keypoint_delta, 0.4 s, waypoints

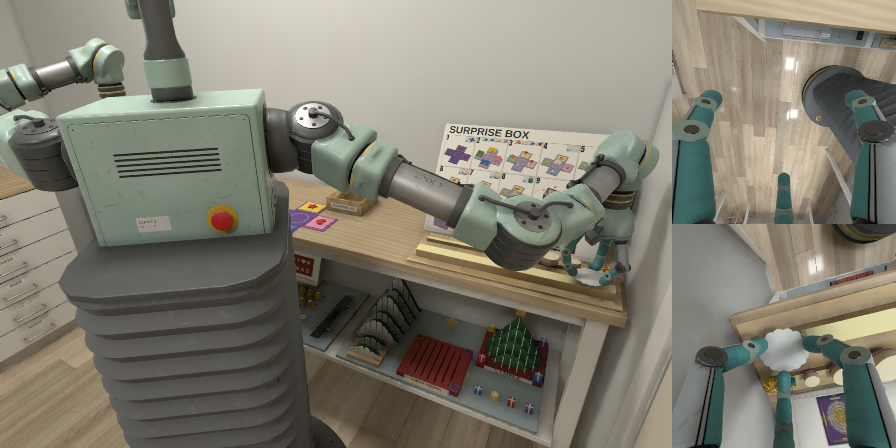R 496 466 685, 0 100 1, -26 -1 96, 47, tips 0 -30 147, 28 16 147, -28 16 147. L -563 286 1044, 0 100 0, 100 0 9, 142, tips 0 82 147, 71 -41 147, -71 -41 147. Base. Camera 1342, -2 44 90, 100 4 0

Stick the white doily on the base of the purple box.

R360493592496501514504501485t500504499i495497499m505497499 L499500500500500500500501500 B500500500
